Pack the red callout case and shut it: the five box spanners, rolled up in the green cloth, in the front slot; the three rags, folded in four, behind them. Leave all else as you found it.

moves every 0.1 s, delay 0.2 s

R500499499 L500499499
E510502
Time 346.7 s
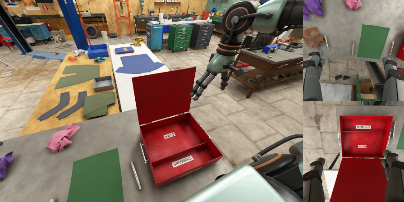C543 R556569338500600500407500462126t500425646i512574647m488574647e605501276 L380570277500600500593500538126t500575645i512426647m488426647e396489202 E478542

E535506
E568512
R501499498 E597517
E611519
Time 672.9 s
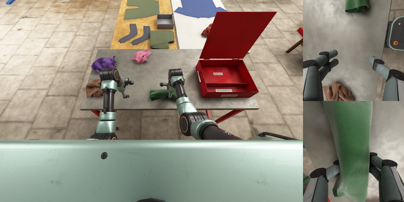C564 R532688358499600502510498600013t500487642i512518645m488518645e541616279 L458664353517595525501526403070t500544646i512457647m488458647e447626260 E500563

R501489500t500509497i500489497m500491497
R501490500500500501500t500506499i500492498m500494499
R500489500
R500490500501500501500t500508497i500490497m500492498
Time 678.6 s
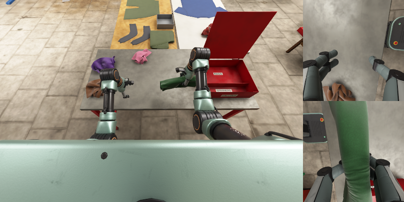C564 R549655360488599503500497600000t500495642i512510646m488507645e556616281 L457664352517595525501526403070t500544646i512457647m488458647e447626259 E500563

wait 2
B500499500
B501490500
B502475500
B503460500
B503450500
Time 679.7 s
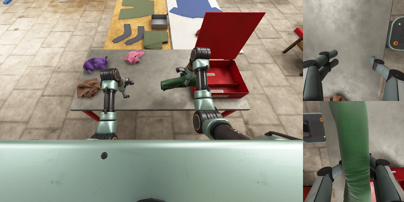C564 R549655360488599503500497600000t500495642i512510646m488508645e557616281 L457664352517595525501526403070t500544646i512457647m488458647e449626259 E500563

B501489500
hold
B500501500
hold
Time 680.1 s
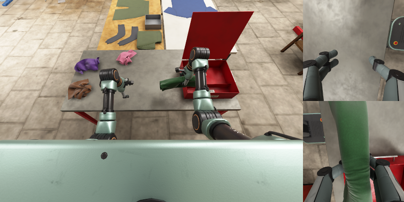C564 R547655360488599503500497600000t500495642i512510646m488508645e552616281 L456664352517595525501526403070t500544646i512457647m488458647e444626259 E500563

B500498500
B500496499
B500495499
B500495500
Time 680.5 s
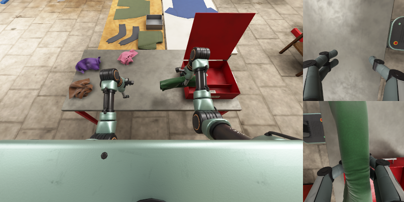C564 R549655361488599503500497600000t500495642i512510646m488508645e557616281 L458664352518595525501526403070t500544646i512457647m488458647e448626260 E500563

B501495501
B501495500
B500495500
B500494500
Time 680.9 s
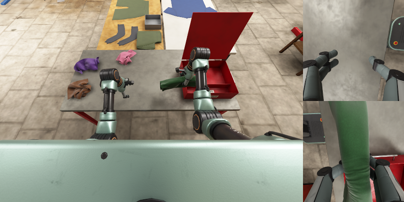C564 R549655361488599503500497600000t500495642i512510646m488508645e556616281 L458664353517595525501526403070t500544646i512457647m488458647e447626260 E500563

B501493500
B501493500
B500492500
B500492500
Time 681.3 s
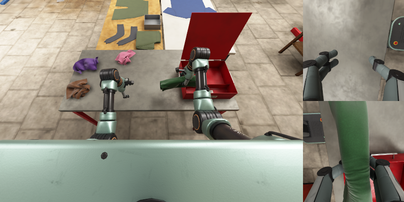C564 R549655361488599503500497600000t500495642i512510646m488508645e556616281 L457664353517595525501526403070t500544646i512457647m488458647e447626260 E500563

B501491500
B501491500
B500491500
B500491500
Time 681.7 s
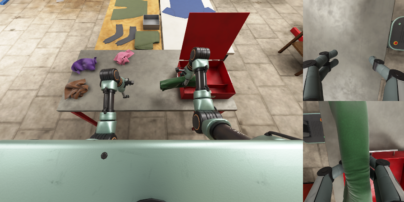C564 R549655361488599503500497600000t500495642i512510646m488508645e556616281 L458664353517595525501526403070t500544646i512457647m488458647e448626260 E500563

B501490500
B501489500
B501490500
B501490500
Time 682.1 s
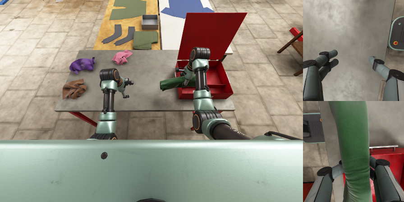C564 R549655361488599503500497600000t500495642i512510646m488508645e556616281 L458664353517595525501526403070t500544646i512457647m488458647e448626260 E500563

B501489500
B500489500
B500489500
B501489500
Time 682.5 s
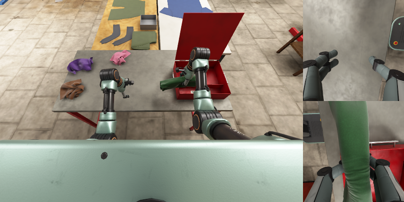C564 R549655360488599503500497600000t500495642i512510646m488508645e556616281 L458664352517595525501526403070t500544646i512457647m488458647e448626259 E500563

B501489500
B501489500
B501489500
B501489500
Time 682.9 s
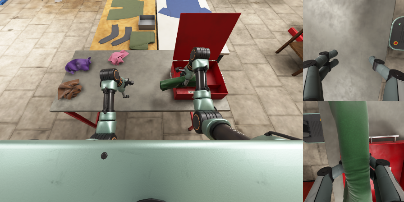C564 R549655361488599503500497600000t500495642i512510646m488508645e556616281 L457664352517595525501526403070t500544646i512457647m488458647e448626260 E500563

B500490499
B500489499
B501489500
B501490501
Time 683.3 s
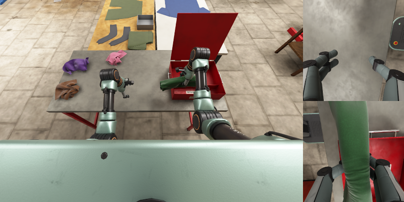C564 R549655360488599503500497600000t500495642i512510646m488508645e556616281 L457664352517595525501526403070t500544646i512457647m488458647e448626259 E500563

B501491500
B501491500
B501491500
B500491500
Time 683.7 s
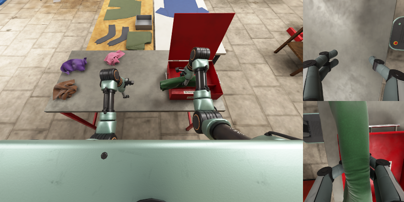C564 R549655361488599503500497600000t500495642i512510646m488508645e556616281 L457664352517595525501526403070t500544646i512457647m488458647e447626259 E500563

B500492500
B500492500
B501492500
B501493500
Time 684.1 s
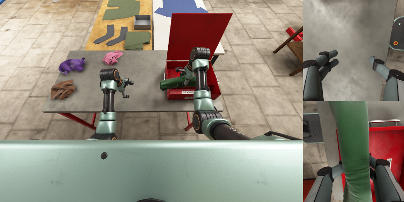C564 R549655361488599503500497600000t500495642i512510646m488508645e556616281 L457664352517595525501526403070t500544646i512457647m488458647e447626259 E500563

B500494500
B500495500
B500495500
B501495500
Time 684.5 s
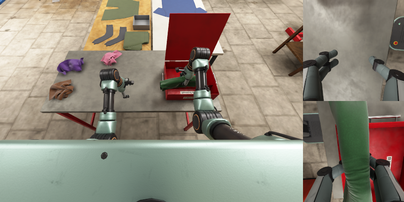C564 R549655360488599503500497600000t500495642i512510646m488508645e556616281 L457665352517595525501526403070t500544646i512457647m488458647e447626259 E500563

B500496500
B500497500
B500497500
hold
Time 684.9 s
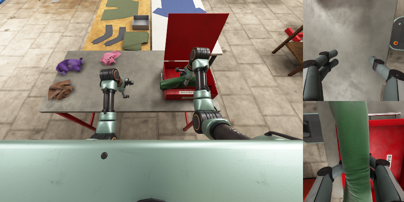C564 R549655360488599503500497600000t500495642i512510646m488508645e556616281 L457664352517595525501526403070t500544646i512457647m488458647e447626259 E500563

B500498500
hold
hold
hold
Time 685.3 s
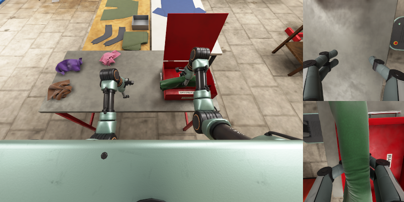C564 R549655360488599503500497600000t500495642i512510646m488508645e556616281 L457664352517595525501526403070t500544646i512457647m488458647e447626259 E500563

B500498500
B500497500
B501496500
B501495500
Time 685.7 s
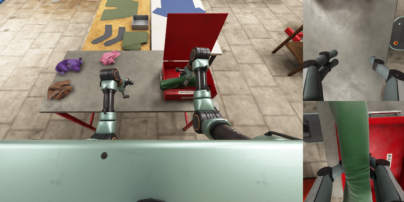C564 R549655361488599503500497600000t500495642i512510646m488508645e556616281 L458664352517595525501526403070t500544646i512457647m488458647e448626259 E500563

B500494500
B500493500
B501492500
B501491500
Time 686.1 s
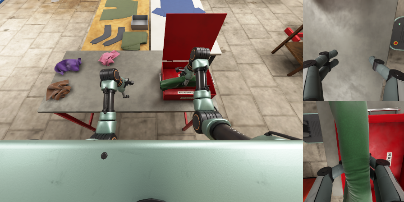C564 R549655360488599503500497600000t500495642i512510646m488508645e556616281 L457665352517595525501526403070t500544646i512457647m488458647e447626259 E500563

B500491500
B500491500
B501490500
B501490500
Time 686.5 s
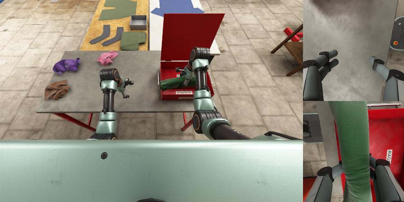C564 R549655360488599503500497600000t500495642i512510646m488508645e556616281 L457664352517595525501526403070t500544646i512457647m488458647e448626259 E500563

B501490500
B501490500
B501489500
B500489500
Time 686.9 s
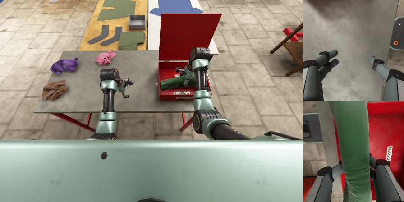C564 R549655361488599503500497600000t500495642i512510646m488508645e556616281 L457664352517595525501526403070t500544646i512457647m488458647e448626259 E500563

B500490499
B501491499
B501491500
B500491501
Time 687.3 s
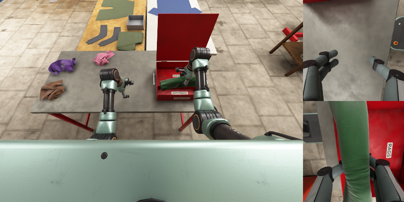C564 R549655361488599503500497600000t500495642i512510646m488508645e556616281 L457664352517595525501526403070t500544646i512457647m488458647e447626260 E500563

B500492500
B501493500
B501494500
B500494500
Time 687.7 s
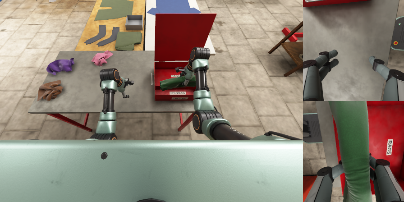C564 R549655360488599503500497600000t500495642i512510646m488508645e556616281 L457664352517595525501526403070t500544646i512457647m488458647e447626259 E500563

B500496500
B500497500
hold
B500498500
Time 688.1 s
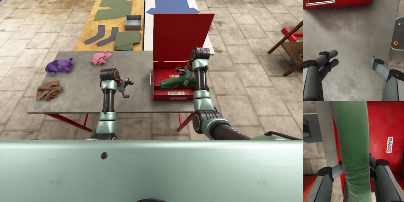C564 R549655361488599503500497600000t500495642i512510646m488508645e555616281 L457664352517595525501526403070t500544646i512457647m488458647e447626259 E500563

B501495500
B501489500
B501487500
hold
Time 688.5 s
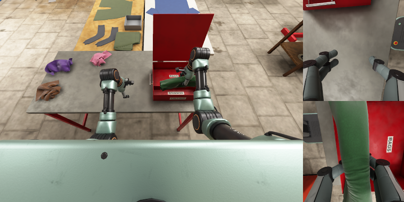C564 R549655361488599503500497600000t500495642i512510646m488508645e557616281 L458664353518595525501526403070t500544646i512457647m488458647e449626260 E500563

hold
hold
hold
hold
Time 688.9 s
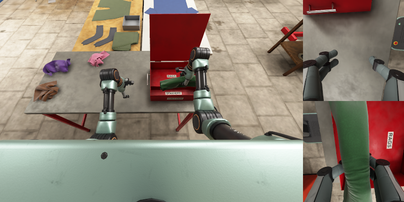C564 R548655360488599503500497600000t500495642i512510646m488508645e554616281 L457664352517595525501526403070t500544646i512457647m488458647e445626259 E500563

hold
hold
hold
hold
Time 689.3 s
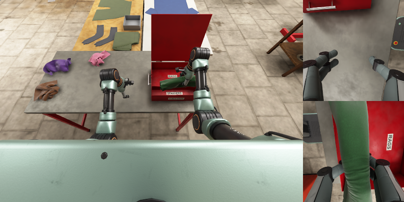C564 R549655361488599503500497600000t500495642i512510646m488508645e556616281 L458664352517595525501526403070t500544646i512457647m488458647e448626259 E500563

hold
R498500498
R499504498
R500509498499500500500
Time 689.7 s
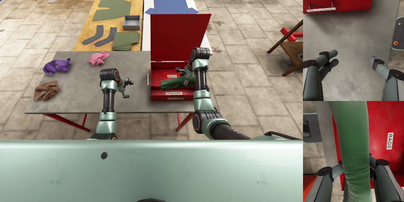C564 R549655361488599503500497600000t500495642i512510646m488508645e556616281 L457664352517595525501526403070t500544646i512457647m488458647e447626259 E500563

R500512499
R499513499500499500500
R499513499500499500500i500482491
R499513498
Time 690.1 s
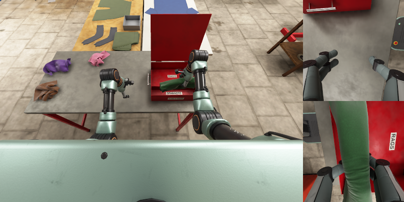C564 R549660361489599502500498600000t500495642i512510646m488508645e555617280 L457664352517595525501526403070t500544646i512457647m488458647e447626259 E500563

R499513498499500500500
R499514498
R499513499500499500500
R499513499
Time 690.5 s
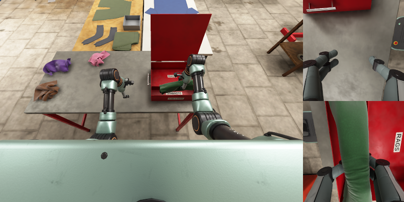C564 R549668360489599501499499600000t500495642i512509646m488508645e555617280 L457664352517595525501526403070t500544646i512457647m488458647e447626259 E500563

R500513499
R500512498500500500500
R500513498
R500513499
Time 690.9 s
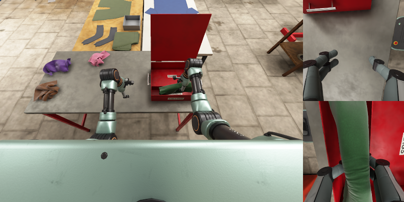C564 R549674360489599501498499600000t500495642i512509646m488508645e555617280 L457664352517595525501526403070t500544646i512457647m488458647e447626259 E500563

R500513499
R500511498
R500509498
R500506499
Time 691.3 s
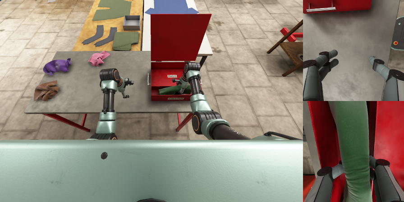C564 R549681360490599500498500600000t500495642i512509646m488508645e555617280 L457664352517595525501526403070t500544646i512457647m488458647e447626259 E500563

R500504499
hold
hold
hold
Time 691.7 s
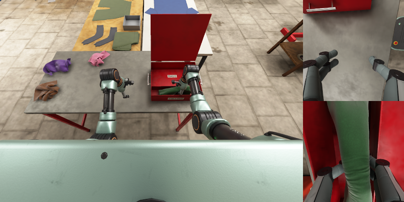C564 R549685361490599500498499600000t500495642i512509646m488508645e555616281 L457664353517595525501526403070t500544646i512457647m488458647e447626259 E500563

R499499498500500498500i500483492
R499498499500500496500t500511494i500488494m500490495
Rt500499500i500497498m500499499
Rt500491503i500504501m500506502
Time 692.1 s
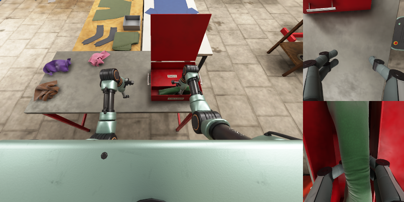C564 R549685361493600500498500600000t500495642i512509646m488508645e554616281 L457664353517595525501526403070t500544646i512457647m488458647e447626260 E500563

Rt500490504i500505501m500507502
R500497498t500490503m500507502
Rt500493502i500502500m500504501
Rt500493500i500502499m500505500
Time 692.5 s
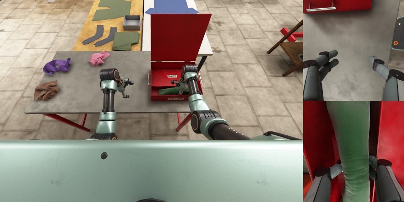C564 R548685361493600500498500600012t500486646i512516647m488514647e554616281 L457664352517595525501526403070t500544646i512457647m488458647e447626259 E500563

Rt500493500
Ri500503499m500506500
Rt500492500
Rt500489499i500506500m500510501
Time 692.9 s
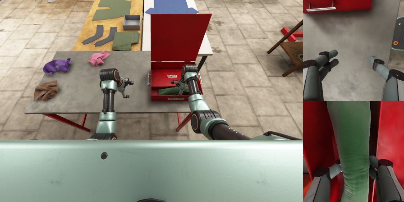C564 R548685361493600500498500600012t500485646i512515646m488513646e554616281 L457664352517595525501526403070t500544646i512457647m488458647e447626259 E500563

R500496497i500507501m500511502
Rt500487500i500509501m500513502
Rt500486501i500511502m500515503
Rt500485501i500512502m500517503
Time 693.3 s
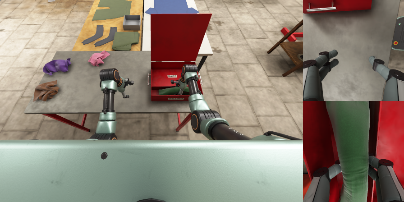C564 R548685361493600500498500600010t500485644i512513645m488512645e554616281 L457664352517595525501526403070t500544646i512457647m488458647e447626258 E500563

Rt500485501i500513503m500518503
Rt500484501i500514503m500519504
Rt500483501i500515503m500521504
Rt500482501i500516503m500522504
Rt500481500i500517503m500523503
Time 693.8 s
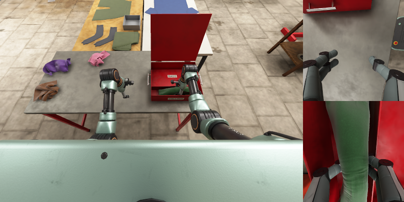C564 R548685361493600500498500600011t500485645i512513645m488512645e554616281 L457664352517595525501526403070t500544646i512457647m488458647e447626258 E500563

Ri500518503m500524503
Rt500480500i500519503m500526503
Rt500478501i500520504m500527504
Ri500521504m500528504
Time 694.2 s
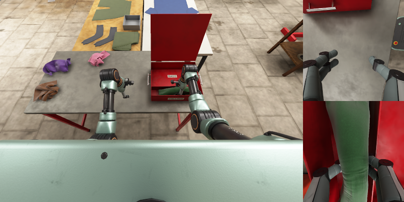C564 R548685361493600500498500600011t500485644i512513645m488512645e554616281 L457664352517595525501526403070t500544646i512457647m488458647e447626258 E500563

Rt500477501i500522504m500530504
Rt500476501i500523503m500531503
Ri500523503m500532503
Rt500476500i500524502m500533502
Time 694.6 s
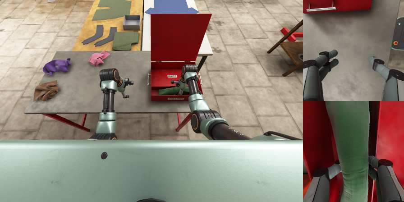C564 R548685361493600500498500600012t500484645i512514646m488513646e554616281 L457664352517595525501526403070t500544646i512457647m488458647e447626258 E500563

Ri500525503
Rt500477500i500526503m500535502
Ri500527503m500536502
Ri500528503m500537502
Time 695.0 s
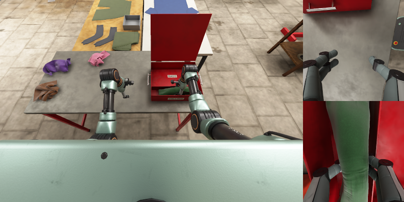C564 R548685361493600500498500600012t500484645i512514646m488513646e554616281 L457664352517595525501526403070t500544646i512457647m488458647e447626258 E500563

Ri500529502m500538502
Rm500539502
Ri500530502m500540501
Ri500531502m500541501
Ri500532502m500542501
Ri500532502m500543501
Ri500533502
Rt500476500i500534502m500543501
hold
Rt500476500i500535502m500543501
Rm500544501
Rt500476500i500536502
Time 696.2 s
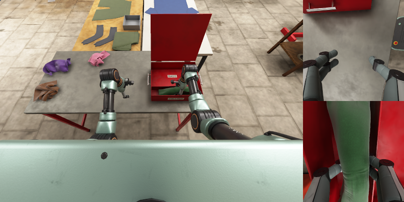C564 R548685361493600500498500600012t500485645i512515646m488514646e554616281 L457664352517595525501526403070t500544646i512457647m488458647e447626259 E500563

Ri500537502
hold
Ri500537501m500544501
Ri500538501
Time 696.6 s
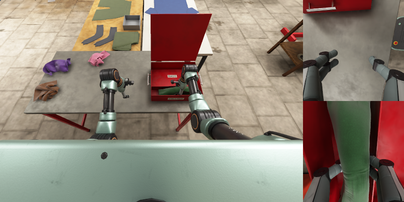C564 R548685361493600500498500600012t500486645i512516646m488514646e554616281 L457664352517595525501526403070t500544646i512457647m488458647e447626259 E500563

hold
Ri500539501
hold
hold
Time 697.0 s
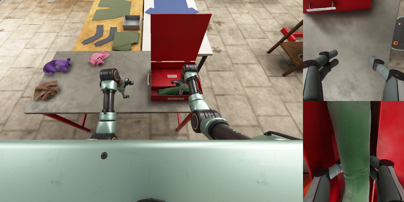C564 R549685361493600499498500600012t500486645i512516647m488515646e554616281 L457664352517595525501526403070t500544646i512457647m488458647e447626259 E500563

Ri500540501
hold
Ri500540500
Ri500540500
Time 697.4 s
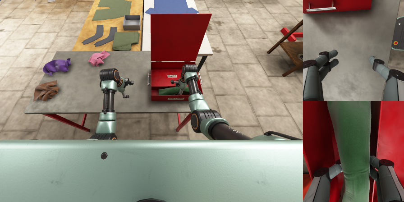C564 R548685361493600499498500600012t500486644i512516647m488515647e554616281 L457664352517595525501526403070t500544646i512457647m488458647e447626259 E500563

hold
Rt500474501
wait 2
Rt500473500i500541499m500544499
Rt500472500i500542499m500545499
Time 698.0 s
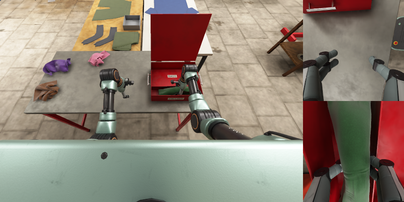C564 R549685361493600499498501600012t500486645i512517647m488515647e554616281 L457664352517595525501526403070t500544646i512457647m488458647e447626259 E500563

hold
Rt500472500
hold
Rm500544500
hold
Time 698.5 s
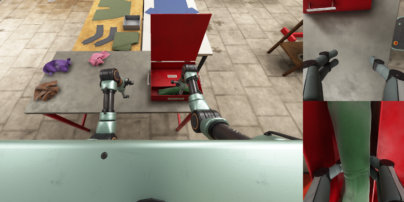C564 R549685361493600499498501600012t500486644i512516647m488515647e554616281 L457664352517595525501526403070t500544646i512457647m488458647e447626259 E500563

Rt500473500
hold
hold
hold
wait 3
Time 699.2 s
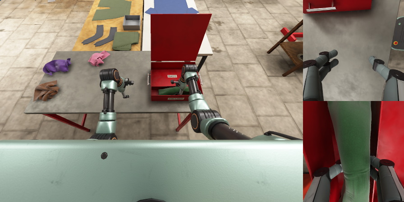C564 R549685361493600499498501600012t500487644i512516647m488515647e554616281 L457664352517595525501526403070t500544646i512457647m488458647e447626259 E500563

hold
hold
hold
Rt500472500m500543499
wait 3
Rm500544500
hold
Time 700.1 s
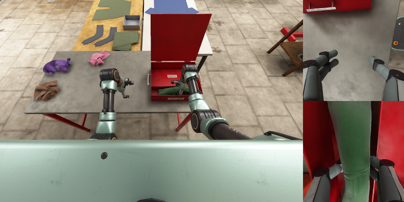C564 R548685361493600499498501600011t500487644i512516646m488515646e554615281 L457664352517595525501526403070t500544646i512457647m488458647e447626259 E500563

hold
Rm500545500
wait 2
Rt500471501
hold
Rm500546501
Rm500546500
Rm500546500
